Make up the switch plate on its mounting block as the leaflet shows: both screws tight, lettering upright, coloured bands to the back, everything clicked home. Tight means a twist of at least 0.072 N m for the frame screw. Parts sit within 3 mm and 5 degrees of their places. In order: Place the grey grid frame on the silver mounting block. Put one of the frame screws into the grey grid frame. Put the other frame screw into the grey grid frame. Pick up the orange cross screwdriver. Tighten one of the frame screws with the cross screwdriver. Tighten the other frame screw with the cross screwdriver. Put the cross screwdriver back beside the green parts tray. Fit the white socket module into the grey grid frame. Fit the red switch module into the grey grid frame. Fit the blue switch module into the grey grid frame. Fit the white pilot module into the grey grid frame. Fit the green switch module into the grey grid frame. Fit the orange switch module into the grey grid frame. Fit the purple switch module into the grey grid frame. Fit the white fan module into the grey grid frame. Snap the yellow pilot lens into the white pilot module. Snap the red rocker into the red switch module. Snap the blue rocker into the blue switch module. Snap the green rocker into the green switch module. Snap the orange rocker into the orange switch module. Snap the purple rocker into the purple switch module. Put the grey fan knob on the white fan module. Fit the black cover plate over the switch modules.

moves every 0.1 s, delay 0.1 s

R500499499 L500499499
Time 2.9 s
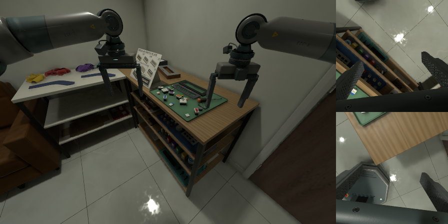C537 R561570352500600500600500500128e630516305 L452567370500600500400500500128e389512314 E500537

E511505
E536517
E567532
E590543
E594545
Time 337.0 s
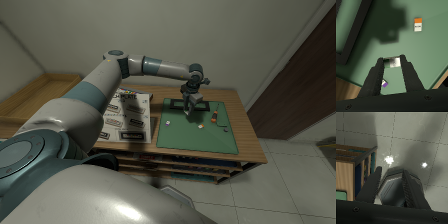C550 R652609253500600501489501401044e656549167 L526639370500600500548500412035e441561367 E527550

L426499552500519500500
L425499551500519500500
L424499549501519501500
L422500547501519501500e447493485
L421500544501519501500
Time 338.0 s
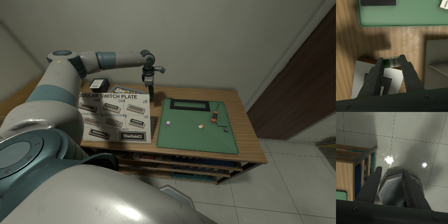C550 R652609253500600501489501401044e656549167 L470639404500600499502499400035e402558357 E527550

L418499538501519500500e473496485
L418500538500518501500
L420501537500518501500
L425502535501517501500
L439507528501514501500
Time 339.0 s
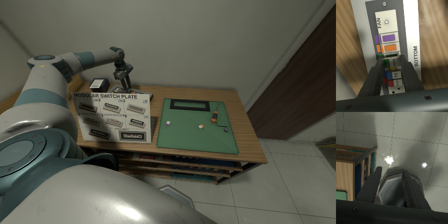C550 R652609253500600500489500401044e657549167 L424644425500600500467500406035e390559349 E527550

L499509499
L500505499
hold
hold
hold
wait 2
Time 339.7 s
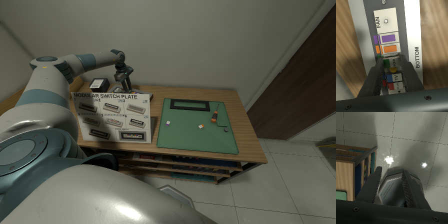C550 R652609253500600500489500401044e657549168 L424647425500600500467500406035e390560350 E527550

L500499499
L501499499
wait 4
L500502499500501500500
L500506499
L500508498
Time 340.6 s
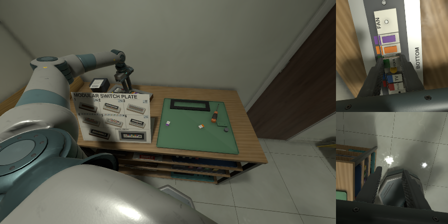C550 R652609253500600500489500401044e657549168 L425647425500600500466500406035e390560350 E527550

L499509499
L499511499501500500500
L499513499
L500513499
L500514499
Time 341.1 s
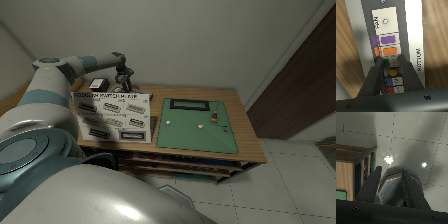C550 R652609253500600501489501401044e657549168 L425651426500600500466500406035e391562350 E527550

hold
L500512498
L499505498
L499499498
L499497498
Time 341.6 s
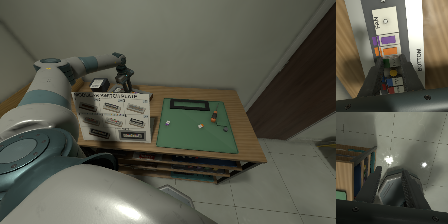C550 R652609253500600501489501401044e657549169 L424651426500600501466501406035e391562351 E527550

hold
hold
hold
hold
hold
L500498499
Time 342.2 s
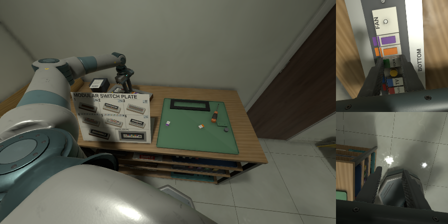C550 R652609253500600500489500401044e657549167 L425651425500600501466501406035e390562349 E527550

hold
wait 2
L500498498500500500510
L500498498500500500509
hold
hold
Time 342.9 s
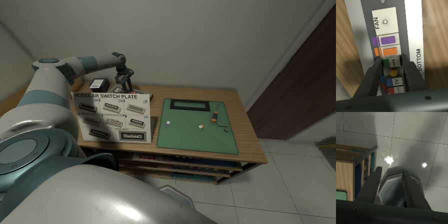C550 R652609253500600501489500401044e657549168 L425650425500600500466500406044e390562350 E527550

L499495499
L499484499
L507475495500502500500
L528472485500505500500
L550477473500508500500
L567485464500511500500
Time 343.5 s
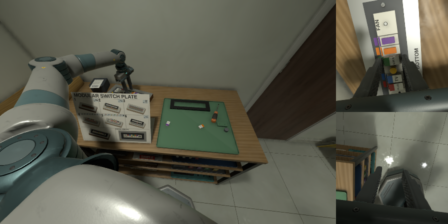C550 R652609253500600500489500401044e657549167 L427645424500600500465500406044e389560349 E527550

L575492459500512500504
L579497456499513500500
L580499455499513500500e526500516
L580499455499513500500
L580499455500513500500
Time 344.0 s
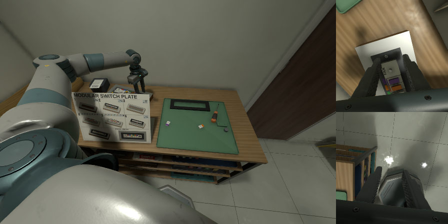C550 R652609253500600500489500401044e657549168 L458642408499600500449500414048e396559353 E527550

L580498455500513499500
L580499455500513499500
L580499455499512499500
L580499455499512500500e557505521
L581499455499513500500e562503520
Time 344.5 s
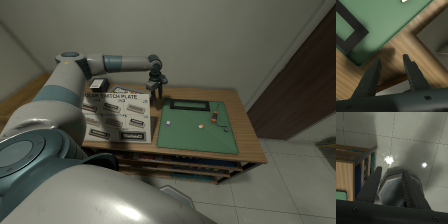C550 R652609253500600500489500401044e657549168 L486641393500600501436500423048e408560360 E527550

L581499455500513500500e567503518
L580499456500513499500e570503515
L580500455500513499500
L579499456500513499500
L579500456500513500500
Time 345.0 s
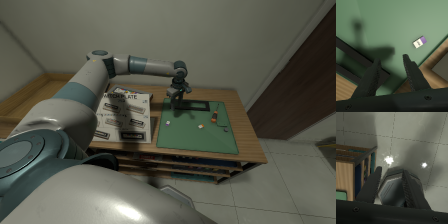C550 R652609253500600500489500401044e656549168 L517641376500600501424500435048e434561367 E527550

L579503456500513500500
L576511458500512499500
L568527462500512499500
L553539470500511499500
L534544480500509499500
